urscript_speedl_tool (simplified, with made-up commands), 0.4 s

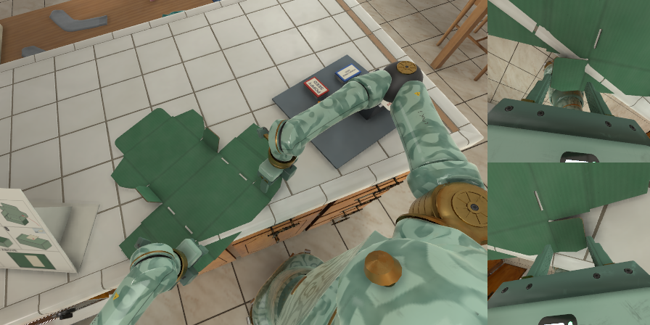R 49 688 261, -12 99 -11, 70 16 70, 65. L -166 690 43, 11 99 13, 70 -17 70, 65. Base. Camera 1648, -5 91 42, 100 5 0

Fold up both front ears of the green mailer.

right: speedl(in_tool([0.001, -0.053, -0.061, 0.34, 0.00, 0.00]), a=5)
right: rq_move(116)
left: speedl(in_tool([0.001, 0.053, -0.063, -0.34, -0.01, -0.02]), a=5)
left: rq_move(115)
set_base([0.000, 0.000, 0.000])
